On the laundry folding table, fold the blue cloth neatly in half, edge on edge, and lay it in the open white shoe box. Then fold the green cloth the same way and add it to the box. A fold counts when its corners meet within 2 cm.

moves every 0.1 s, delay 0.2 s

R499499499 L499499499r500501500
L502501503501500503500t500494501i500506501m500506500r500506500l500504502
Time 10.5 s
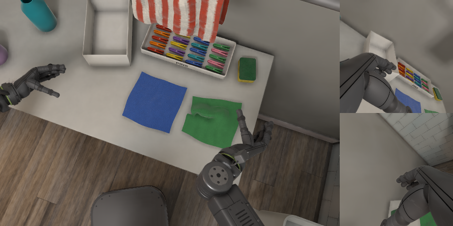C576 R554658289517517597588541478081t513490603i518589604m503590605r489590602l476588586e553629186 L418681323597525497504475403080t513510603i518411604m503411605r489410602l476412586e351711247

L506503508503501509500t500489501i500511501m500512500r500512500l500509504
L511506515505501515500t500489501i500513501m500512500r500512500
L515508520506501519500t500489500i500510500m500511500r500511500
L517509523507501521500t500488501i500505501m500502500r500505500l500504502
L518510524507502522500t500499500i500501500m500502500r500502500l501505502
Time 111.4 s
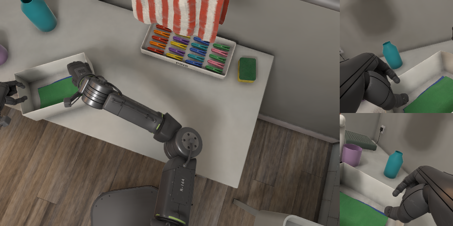C576 R420703334456589509464473589012t513522605i513557605m505536562r492534556l482532550e511697276 L380703321532589531515528405013t513479605i513442605m505463562r491466555l482467550e322676226

R511495506497494495500 L492503501508522507500
R513494506497493495500 L492503501508522507500t500504500
R513494507496493495500 L492503501508522507500
R513494507496493495500 L492503502508522507500
R513494507496493495500 L491503502508522508500
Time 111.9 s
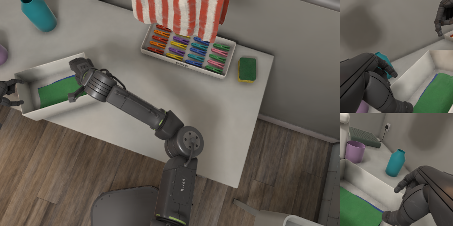C576 R423702336460592504457478587025t513514604i513565605m505536562r492534556l482532550e511694277 L377704322533589530487536408035t513494605i513428606m505463562r491466555l482467550e320676222

R513495506497492494500 L491503502509522508500
R513494506497492494500 L492502501509522508500
R513494506497492494500 L493503501508523507500
R513494507497493495500 L493503501508523507500
R513495507497493495500 L493503501508523507500e507510513
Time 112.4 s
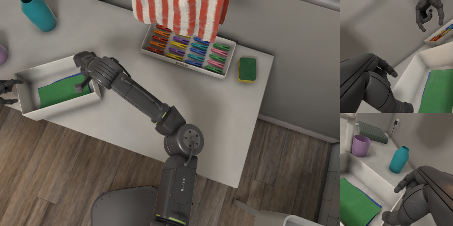C576 R428700339467594495446486583025t513513604i513565605m505536562r492534556l482532550e511689278 L373706323533589530457543421036t513494605i513428606m505463562r491466555l482467550e321679222

R513495507496493495500e493484503 L492503501509523507500e508509515
R513495506496493495500e493481504 L492503501509522507500
R513494506497493495500e494480503 L492503501508522507500
R512495505497494495500e493483502 L493503501508522507500
R510495504498495496500e493485502 L493503501508522507500
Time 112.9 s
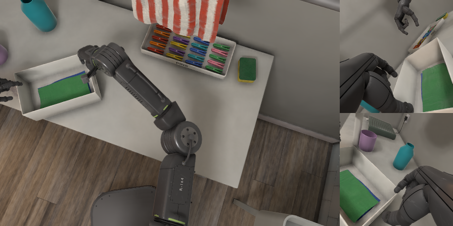C576 R433698342475596487438494578025t513513604i513565605m505536562r492534556l482532550e509684279 L369708324534589530431545443036t513494605i513428606m505463562r491466555l482467550e323684227

R508496503498496497500e495488500 L494503500507520507500
L496501500505514505500
hold
L500499499
hold
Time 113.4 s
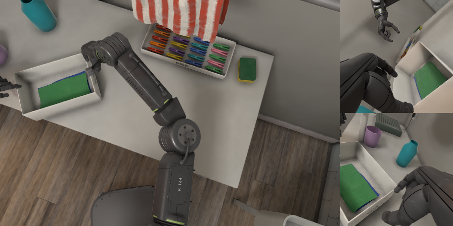C576 R437697343481597482432500573025t513513604i513565605m505536562r492534556l482532550e507678280 L366709325534589529415543469036t513494605i513428606m505463562r491466555l482467550e327685233

hold
L506501499496499507500t500497500i500501500
L511503499493499513500t500495500i500504500
L516504499490498519500
L518505499489497521500t500496500i500504500
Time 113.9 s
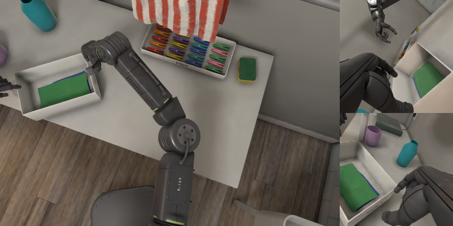C576 R437697343481597482432500573025t513513604i513565605m505536562r492534556l482532550e507678280 L366709324533590529413541471035t513494605i513428606m505463562r491466555l482467550e328685234

L518505498488497522500t500496500i500504500
L518506498488496522500i500505500
L518506498487496523500t500496500i500505500
L518507499487497523500t500496500i500506500
L517508499488497523500t500496500i500506500
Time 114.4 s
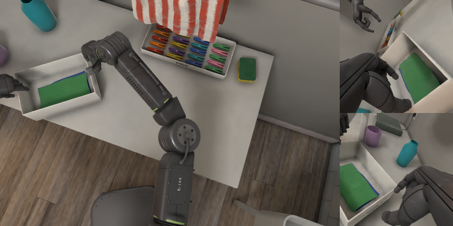C576 R437697343481597482432500573025t513513604i513565605m505536562r492534556l482532550e507678280 L372712324506599515407511465026t513488605i513434606m505463562r491466555l482467550e331678239

L516509499488497522500t500496500i500506500e526479524
L515511498489497520500t500495500i500506500e527478524
L513514498490497517500t500495500i500506500e526480521
L511524497494498512500t500495500i500506500e519489515
L509533496t499495500i500506500e512500511
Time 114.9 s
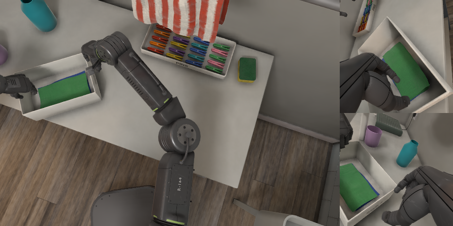C576 R437697344481597482432500573025t513513604i513565605m505536562r492534556l482532550e507678280 L377716323476597498411477461016t513482605i513442606m505463562r491466555l482467550e340671248

L506540495499500503500t500495500i501507500
L503540495t500495500i501507500
L501534496t500495500i501507500
L501525497t500495500i501506499
L501518498t500494500
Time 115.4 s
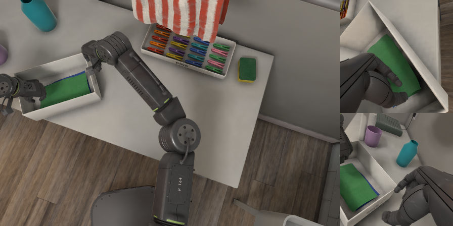C576 R437697343481597482432500573025t513513604i513565605m505536562r492534556l482532550e507678280 L380728322465594492414465462004t513475605i513452606m505463562r491466555l482467550e344670251

L501515498t500494500
L500513499t500494500i500501500
L500512499
L500508499t500494498i500506498
Lt501487495i502514495m500500498r500500498l501500498
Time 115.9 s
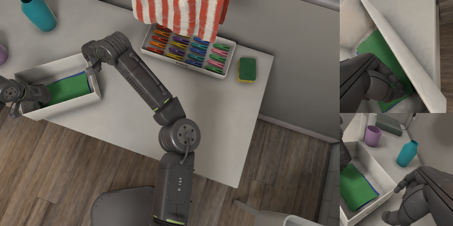C576 R437697343481597482432500573025t513513604i513565605m505536562r492534556l482532550e507678280 L380737322465594492414465462000t513468605i514457605m505463562r491466555l482467550e344675252

Lt502481492i504520491m500500497
Lt502481492i504519491r500500497
Lm500500497l501500498
Lt504480492i504518491m500500497r500500498
Lr500500498l500500498
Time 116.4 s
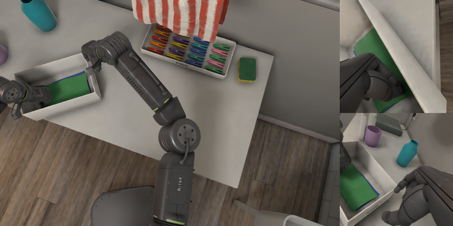C576 R437697343481597482432500573025t513513604i513565605m505536562r492534556l482532550e507678280 L380739322466594492414465462000t511465605i514459605m505463560r491466554l482467548e344676252

Lm500500497r500500498l500500498
Lr500500498
Lm500500498r500500498l500499498
Lm500500498r500499498
Lr500499498
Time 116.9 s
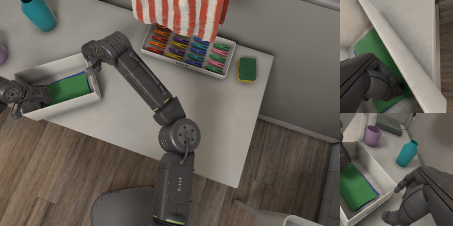C576 R437697343481597482432500573025t513513604i513565605m505536562r492534556l482532550e507678280 L380739322466594492414465462000t510465604i514460605m505463556r492467551l482467545e344676252

Lm500499498l500499499
Lr500499499
Lr500499499l500499499
hold
Lr500499499
hold
Lr500499499
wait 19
L501501499
L501503499
L501504499
L500504499
